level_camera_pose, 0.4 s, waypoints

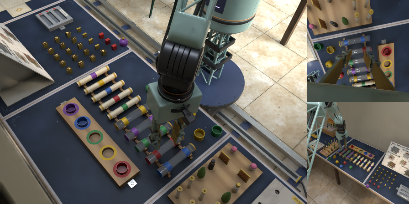R 78 801 470, -1 100 -1, -93 -2 -38, 52. Base. Camera 896, 4 79 61, 100 -5 0
R520700367499600499407498462052 B500500500

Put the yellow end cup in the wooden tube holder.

R549705383500600501405500468052
